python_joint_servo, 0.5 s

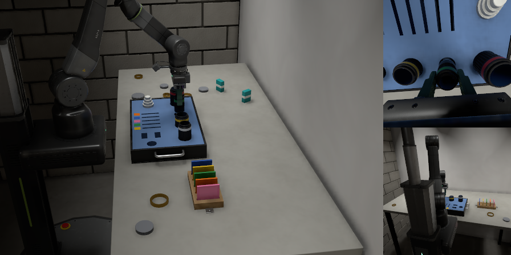R joints -21 34 101 0 46 22, 474 90 120, 0 0 -100, 2 100 0, 41. Torso joints 485. Base. Camera 291 -1545 903, 12 87 -49, 99 -15 -1
arm.servo_j([-0.365, 0.585, 1.761, 0.006, 0.795, 0.378])
arm.gripper.move(0.041)
torso.move(0.485)
base.move(0.000, 0.000, 0.000)

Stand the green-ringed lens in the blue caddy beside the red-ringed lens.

arm.servo_j([-0.366, 0.607, 1.767, 0.006, 0.767, 0.379])
arm.gripper.move(0.033)
